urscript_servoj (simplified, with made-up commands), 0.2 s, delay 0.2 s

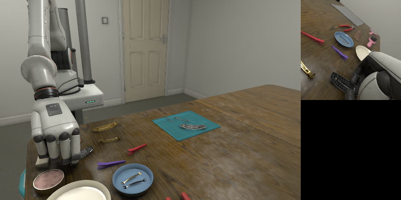R joints 12 18 125 89 13 -110, 613 -56 -1, 3 0 -100, 99 10 3, 3, tips 24 49 154, 25 85 156, 9 62 105, -14 56 92, -31 56 83. Torso joints 394. Camera 1123 -87 368, -80 48 -35, 51 86 2
servoj([0.2167, 0.3093, 2.1850, 1.5489, 0.2268, -1.9153])
rq_move(249)
set_thumb([0.024, 0.049, 0.154])
set_index([0.025, 0.085, 0.156])
set_middle([0.009, 0.062, 0.105])
set_ring([-0.014, 0.056, 0.092])
set_little([-0.031, 0.056, 0.083])
set_torso([0.394])

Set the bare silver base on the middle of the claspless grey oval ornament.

servoj([0.2162, 0.2902, 2.1842, 1.4449, 0.2257, -1.8091])
rq_move(255)
set_thumb([0.024, 0.053, 0.153])
set_index([0.025, 0.082, 0.155])
set_middle([0.009, 0.061, 0.101])
set_ring([-0.014, 0.057, 0.090])
set_little([-0.030, 0.056, 0.081])
